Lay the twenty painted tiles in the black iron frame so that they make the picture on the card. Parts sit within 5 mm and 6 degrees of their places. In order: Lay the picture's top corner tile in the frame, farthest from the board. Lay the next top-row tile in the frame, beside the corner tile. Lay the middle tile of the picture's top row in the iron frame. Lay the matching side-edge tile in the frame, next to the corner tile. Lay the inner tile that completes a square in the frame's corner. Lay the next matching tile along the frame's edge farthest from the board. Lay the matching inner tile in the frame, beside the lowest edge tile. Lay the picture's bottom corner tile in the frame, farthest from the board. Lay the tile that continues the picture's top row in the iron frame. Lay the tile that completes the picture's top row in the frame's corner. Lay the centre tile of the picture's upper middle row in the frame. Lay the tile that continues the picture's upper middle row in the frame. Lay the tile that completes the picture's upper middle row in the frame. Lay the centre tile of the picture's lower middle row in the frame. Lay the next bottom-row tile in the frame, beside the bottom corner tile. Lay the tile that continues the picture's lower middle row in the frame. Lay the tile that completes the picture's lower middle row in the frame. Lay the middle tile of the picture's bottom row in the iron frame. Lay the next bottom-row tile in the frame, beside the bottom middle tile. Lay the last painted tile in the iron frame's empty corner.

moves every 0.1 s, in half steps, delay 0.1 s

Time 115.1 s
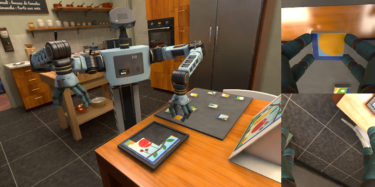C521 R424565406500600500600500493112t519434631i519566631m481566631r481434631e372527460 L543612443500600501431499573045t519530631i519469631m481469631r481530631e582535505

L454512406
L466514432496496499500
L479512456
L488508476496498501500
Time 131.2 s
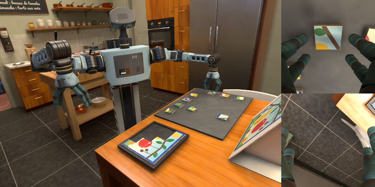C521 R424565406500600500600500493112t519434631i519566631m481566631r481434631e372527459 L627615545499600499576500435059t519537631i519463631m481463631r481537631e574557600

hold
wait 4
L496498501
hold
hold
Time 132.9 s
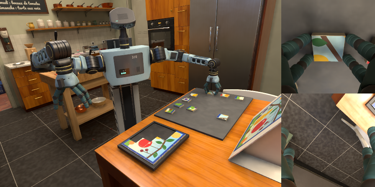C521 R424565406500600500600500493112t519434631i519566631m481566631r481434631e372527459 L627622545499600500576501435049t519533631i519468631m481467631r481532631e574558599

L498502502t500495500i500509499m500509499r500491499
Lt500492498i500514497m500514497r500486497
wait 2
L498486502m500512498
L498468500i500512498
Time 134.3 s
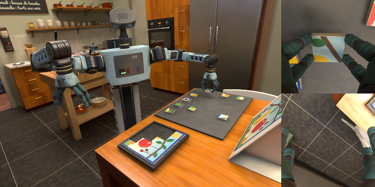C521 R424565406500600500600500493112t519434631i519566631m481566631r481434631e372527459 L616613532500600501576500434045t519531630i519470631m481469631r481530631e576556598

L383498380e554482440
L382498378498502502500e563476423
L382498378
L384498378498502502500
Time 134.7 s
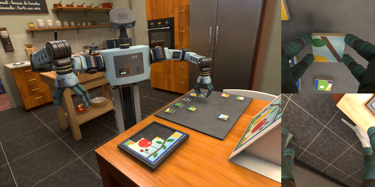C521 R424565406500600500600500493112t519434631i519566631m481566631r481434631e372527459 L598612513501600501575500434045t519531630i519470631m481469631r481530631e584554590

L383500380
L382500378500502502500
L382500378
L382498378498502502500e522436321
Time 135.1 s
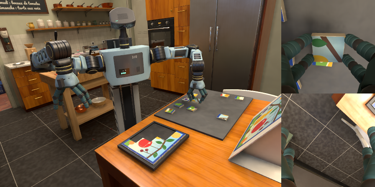C521 R424565406500600500600500493112t519434631i519566631m481566631r481434631e372527459 L580612493501600501574500433045t519531630i519470631m481469631r481530631e595546570

L382498378
L382498378498502502500
L382498378
L382498378498502502500
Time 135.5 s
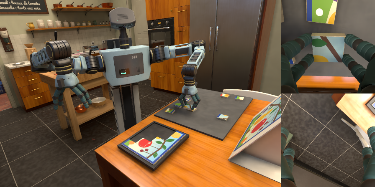C521 R424565406500600500600500493112t519434631i519566631m481566631r481434631e372528459 L563612474501600501574500432045t519531630i519470631m481469631r481530631e597537541

L380498378
L380498378e422494352
L380498376495502503500e409500360
L380500376e397506370
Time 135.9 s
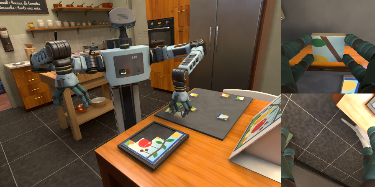C521 R424565406500600500600500493112t519434631i519566631m481566631r481434631e372528460 L545612454501600502573500432045t519531630i519470631m481469631r481530631e588534515

L382500378496502501500
L383500380496502501500
L397506395
L413512411496502501500
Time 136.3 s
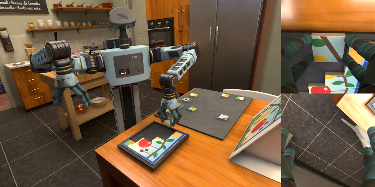C521 R424565406500600500600500493112t519434631i519566631m481566631r481434631e372528460 L527613434501600501573500431045t519531630i519470631m481469631r481530631e572535496

L437514435
L456512457
hold
hold
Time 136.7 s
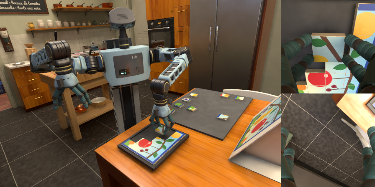C521 R424565406500600500600500493112t519434631i519566631m481566631r481434631e372528460 L517615424501600501572500431045t519531630i519470631m481469631r481530631e558540486

hold
hold
hold
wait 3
L504498503
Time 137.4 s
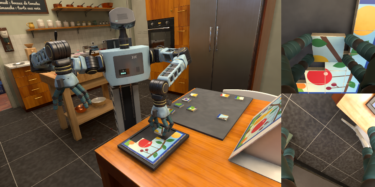C521 R424565406500600501600500493112t519434631i519566631m481566631r481434631e372528460 L516615423500600500572500431045t519531630i519470631m481469631r481530631e556540486

hold
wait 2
L502514502502502502500
L504526503501502504500
L502536502
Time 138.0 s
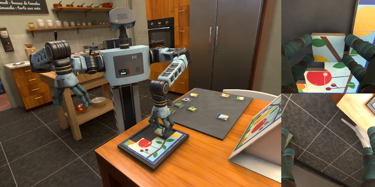C521 R424565406500600501600500493112t519434631i519566631m481566631r481434631e372528460 L516616423500600500572500430045t519531630i519470631m481469631r481530631e556540486

L500534502
L500524500
L498516502t500495500i500510498m500510498r500490498
L500506502498500498500t500498500i500503500m500503500r500497500
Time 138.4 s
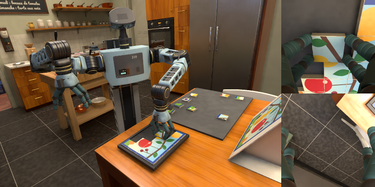C521 R424565406500600501600500493112t519434631i519566631m481566631r481434631e372528460 L516621422499600501571501430045t519531630i519470631m481469631r481530631e555544485

L499500504495500495500t500501500i500499500m500499500r500501500
L499492504486500486500t500503500i500497500m500497500r500503500
L499488504479500478500t500503500i500496500m500496500r500503500
L507490493481500479500
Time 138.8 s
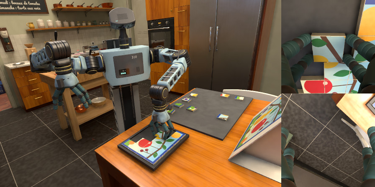C521 R424565406500600501600500493112t519434631i519566631m481566631r481434631e372528460 L516621423503600497571496430049t519533630i519468631m481467631r481533631e555543485

L515492482r500502500
L520496477t500501500r500502500
L520498479i500499500
L514498488
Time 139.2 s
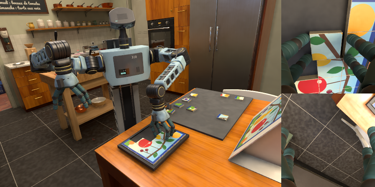C521 R424565406500600500600500493112t519434631i519566631m481566631r481434631e372528460 L518620420511599490571486431053t519535630i519465631m481465631r481535631e554541485

hold
L504498501
hold
Li500501500
hold
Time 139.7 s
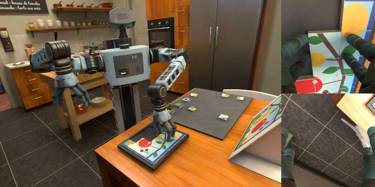C521 R424565406500600500600500493112t519434631i519566631m481566631r481434631e372528460 L519620418511599490571486431055t519535630i519463631m481463631r481535631e554541485

L502496502t500502500i500499500m500499500r500502500
L499484504
L497470508t500502501r500502500
L500460510500502500500
L508456513500506500500
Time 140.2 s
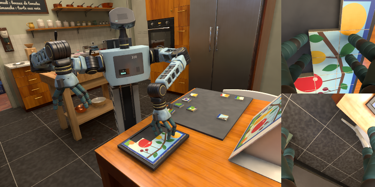C521 R424565406500600501600500493112t519434631i519566631m481566631r481434631e372528460 L519618419511599490571485431058t519537631i519463631m481463631r481537631e554540485

L531466521502516500500
L560476528504528501500
L595488541508542499500
L624494550510554500500
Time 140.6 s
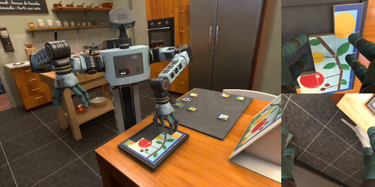C521 R423565406500600501600500493112t519434631i519566631m481566631r481434631e372528460 L524613422510599490564486424059t519537631i519463631m481463631r481537631e559536487

L641498557510562500500
L646500562510568500500e593494576
L648500562510568500500
L650498564510568500500
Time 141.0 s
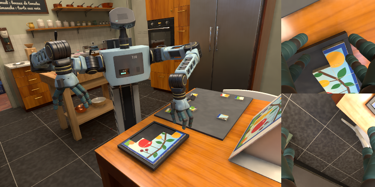C521 R424565406500600501600500493112t519434631i519566631m481566631r481434631e372528460 L546612430507599492535490407059t519537631i519463631m481463631r481537631e575535498

L650498562510568500500
L650500564510570500500
L650500562508570501500
L650500562508570501500
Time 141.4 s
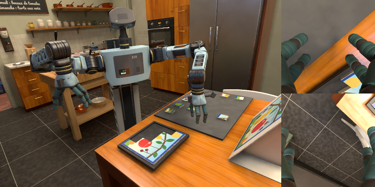C521 R424565406500600501600500493112t519434631i519566631m481566631r481434631e371528460 L569612440504600495498495400059t519537631i519463631m481463631r481537631e587536512

L650500562508568501500
L646502562508568501500e525506559
L631508555506568501500
L608514546506568503500
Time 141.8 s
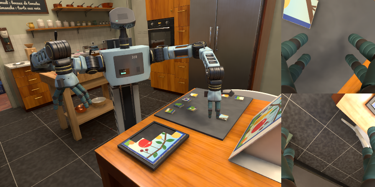C521 R424565406500600501600500493112t519434631i519566631m481566631r481434631e371528460 L593612449501600498461499408059t519537631i519463631m481463631r481537631e593538524

L578514535504558503500
L553512525504542501500
L528506515502526500500
hold
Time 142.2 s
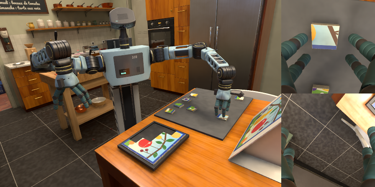C521 R424565406500600500600500493112t519434631i519566631m481566631r481434631e372528460 L605615455499600500436500423059t519537631i519463631m481463631r481537631e595539528

hold
L502500502
hold
hold
L500518502
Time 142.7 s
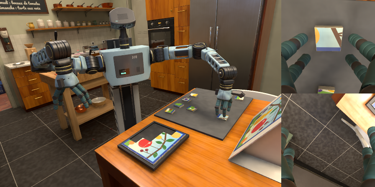C521 R424565406500600500600500493112t519434631i519566631m481566631r481434631e372528460 L606615455499600500433500426059t519537631i519463631m481463631r481537631e595540528

L498538502498500498500i500501500r500499500
L498546502t500496499i500506499m500506499r500494499
L498540500t500495500i500505500m500505500r500495500
L498526502t500495500i500505500m500505500r500495500
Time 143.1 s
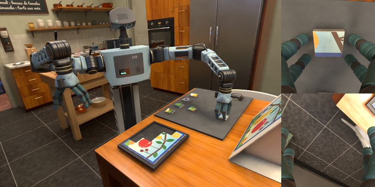C521 R424565406500600500600500493112t519434631i519566631m481566631r481434631e372528460 L606620455500600500433500426054t519535631i519465631m481465631r481535631e595541528

Lt500495500i500505500m500505500r500496500
L500506502i500506500m500506500r500495500
Lt500494498i500510498m500510498r500490498
Lt500491498i500514497m500514497r500486497
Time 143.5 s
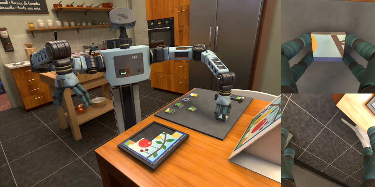C521 R424565406500600500600500493112t519434631i519566631m481566631r481434631e372528460 L606623455500600500433500426046t519531631i519469631m481469631r481532631e594542527

hold
L500500502t500492499
hold
L500498502
L500486502
L500470502
L496452499500502500500
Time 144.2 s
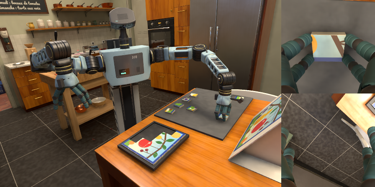C521 R424565406500600501600500493112t519434631i519566631m481566631r481434631e372528460 L606622455500600500433500426045t519531631i519470631m481470631r481531631e594542527

L488442498500506500500
L465448492500518500500
L436462484500534500500
L399478474500552500500
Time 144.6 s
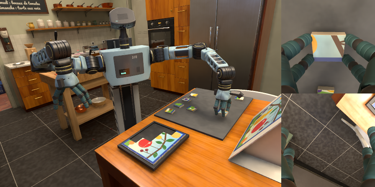C521 R424565406500600500600500493112t519434631i519566631m481566631r481434631e372528460 L603614454500600500429500429045t519531631i519470631m481470631r481531631e595540529

L370488465500568500500e483486455
L350494460502576500500
L343496459502580500500
L341498458500582502500
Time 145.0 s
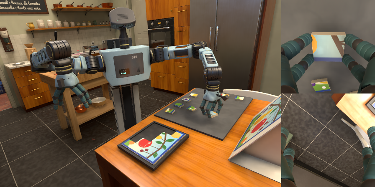C521 R424565406500600500600500493112t519434631i519566631m481566631r481434631e372528460 L584612448501600500409501459045t519531631i519470631m481470631r481531631e593538524

L339498458500584502500
L339498458500584502500
L339498458500584502500e437496413
L339500458500582502500
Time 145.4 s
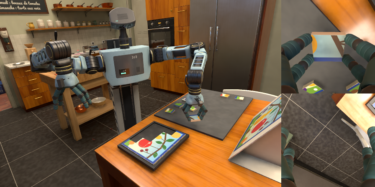C521 R424565406500600500600500493112t519434631i519566631m481566631r481434631e372528460 L559612441501600500400501503045t519531631i519470631m481470631r481531631e587537512

L343502459500582502500
L360508465500582502500
L383512471500580502500
L414514480500568502500
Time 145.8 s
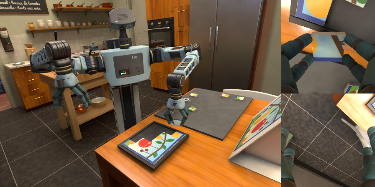C521 R424565406500600501600500493112t519434631i519566631m481566631r481434631e372528460 L535613434501600501412500547045t519531631i519470631m481470631r481531631e575538498

L443512487498550502500
L469506493498530502500
hold
hold
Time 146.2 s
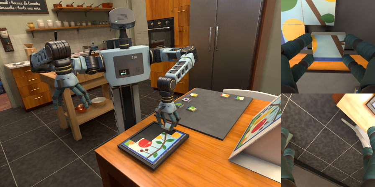C521 R424565406500600501600500493112t519434631i519566631m481566631r481434631e372528460 L525615432500600500427500569045t519531631i519470631m481470631r481531631e568540492

hold
hold
L500512502
L500522502
L498528502
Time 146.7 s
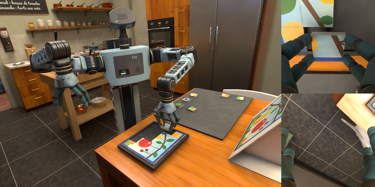C521 R424565406500600501600500493112t519434631i519566631m481566631r481434631e372528460 L525615432500600500428500570045t519531631i519470631m481470631r481531631e568540492

L498524500
L498522500
L500520502
L500516502
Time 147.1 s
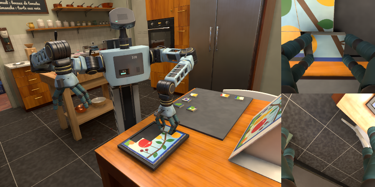C521 R424565406500600501600500493112t519434631i519566631m481566631r481434631e372528460 L524620431500600500428500570045t519531631i519470631m481470631r481531631e567542491

L502510502t500494499i500509498m500509498r500490498
L500504502498500500500t500498500i500503500m500503500r500497500
L500498502494502497500t500501500i500499500m500499500r500501500
L497492504486502488500t500503500i500497500m500497500r500503500
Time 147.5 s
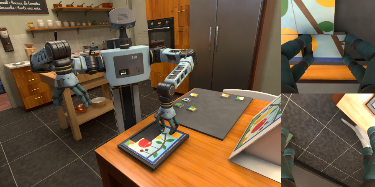C521 R424565406500600500600500493112t519434631i519566631m481566631r481434631e372528460 L524622431500600500428500570045t519531631i519469631m481469631r481531631e567543491

L499488504479500480500t500504500i500496500m500497500r500504500
L507488493483500481500i500497500m500497500
L517492482r500502500
L522496477m500498500
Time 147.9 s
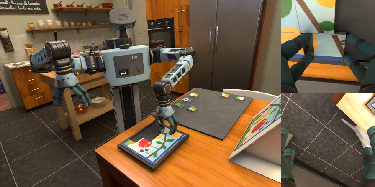C521 R424565406500600501600500493112t519434631i519566631m481566631r481434631e372528460 L524621431508599491429512569052t519535631i519466631m481466631r481534631e567541491

L519498481i500499500
L512500488
L507498495498500500500
hold
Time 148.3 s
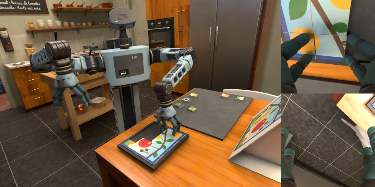C521 R424565406500600501600500493112t519434631i519566631m481566631r481434631e372528460 L527620427510599490429514569054t519535631i519465631m481465631r481535631e566541491

hold
hold
L499486506t500502500i500497500m500498500r500501500
L499470508r500502500
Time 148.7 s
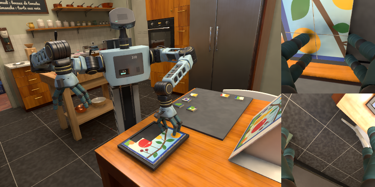C521 R424565406500600501600500493112t519434631i519566631m481566631r481434631e372528460 L527620427510599490429515569055t519536631i519465631m481465631r481536631e566541491

L500458512m500498500
L505456517500496500500
L528464531500490502500
L551478547499482504500
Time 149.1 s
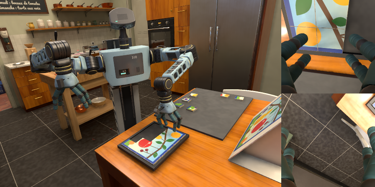C521 R424565406500600501600500493112t519434631i519566631m481566631r481434631e372528460 L528614429511599489429515569059t519538631i519463631m481463631r481538631e567538492

L584488570499470506500e575480565
L607496590499462506500
L623498605501456506500
L628500612501454508500
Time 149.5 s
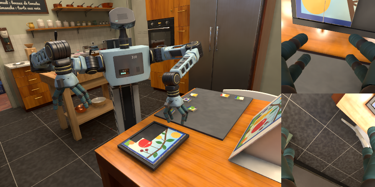C521 R424565406500600501600500493112t519434631i519566631m481566631r481434631e372528460 L540612439509599490419514556059t519538631i519462631m481463631r481538631e578535501

L630500612501452508500
L632500612501452508500
L632502614503452507500
L632500614503452507500
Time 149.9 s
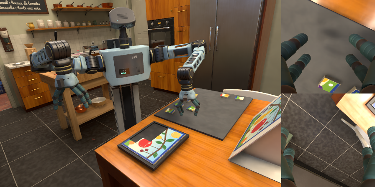C521 R424565406500600501600500493112t519434631i519566631m481566631r481434631e371527460 L561612457507599491406510534059t519538631i519462631m481463631r481538631e592535522

L632500614503452505500
L632502612503452505500
L632502612503452505500
L632502612503452505500
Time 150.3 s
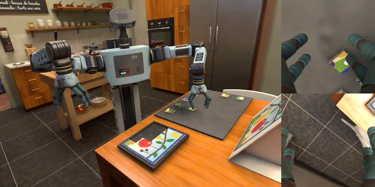C521 R424565406500600501600500493112t519434631i519566631m481566631r481434631e372527460 L581612474505600493401506509059t519538631i519462631m481463631r481538631e598540547

L632500614503452505500
L632500614503452505500
L632500614503452505500e469532594
L632500614503452505500e469532580
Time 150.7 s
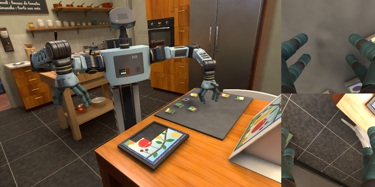C521 R424565406500600501600500493112t519434631i519566631m481566631r481434631e372527459 L602612491503600495401503483059t519538631i519462631m481463631r481538631e595545568

L630502614504452503500e472530564
L630502614504452503500e476524549
L630502614504454503500e482514534
L628502612504452503500e489508520
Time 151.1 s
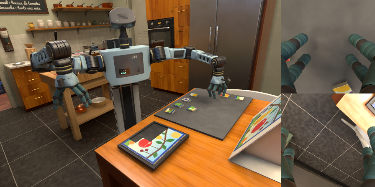C521 R424565406500600501600500493112t519434631i519566631m481566631r481434631e372527459 L623612509502600497409500458059t519538631i519462631m481463631r481538631e591550579

L616508599504452503500e497502506
L598514584504454501500e500500498
L571514562504462501500
L548512544504472499500
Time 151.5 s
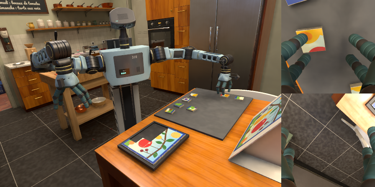C521 R424565406500600500600500493112t519434631i519566631m481566631r481434631e372528459 L640614524500600498422499437059t519538631i519462631m481463631r481538631e589551582

L526506526504482499500
hold
hold
hold
